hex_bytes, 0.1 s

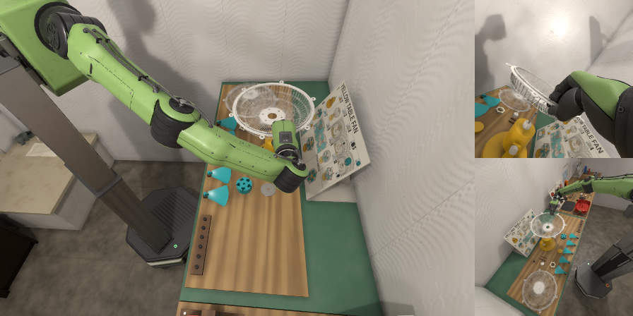R 89 570 520, 5 78 63, 3 -63 78, 0, tips 15 42 123, 24 53 124, 6 53 125, -10 43 56. Base. Camera 887, -5 79 61, 100 7 0

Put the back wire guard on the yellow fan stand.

800800800800800800FF980080080080080080080080080080080080080F800804
